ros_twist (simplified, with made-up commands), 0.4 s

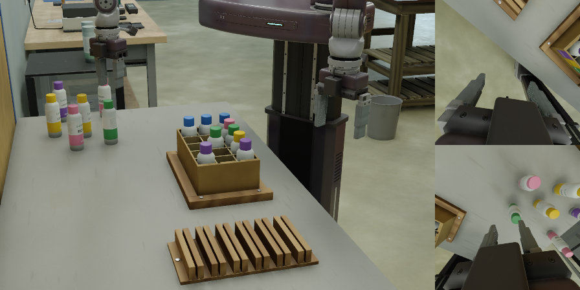R 321 -357 191, 1 0 -100, 14 -99 0, 47. L 264 319 196, 1 0 -100, -15 -99 0, 94. Base. Camera 1350 852 625, -72 -58 -37, -63 78 0

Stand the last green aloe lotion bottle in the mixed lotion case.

right_twist: {linear: {x: -0.009, y: -0.048, z: -0.056}, angular: {x: 0.00, y: 0.00, z: 0.00}}
right_gripper: {position: 0.047}
left_twist: {linear: {x: 0.001, y: -0.001, z: 0.000}, angular: {x: 0.00, y: 0.00, z: 0.00}}
left_gripper: {position: 0.094}
cmd_vel: {linear: {x: 0.000, y: 0.000}, angular: {z: 0.000}}
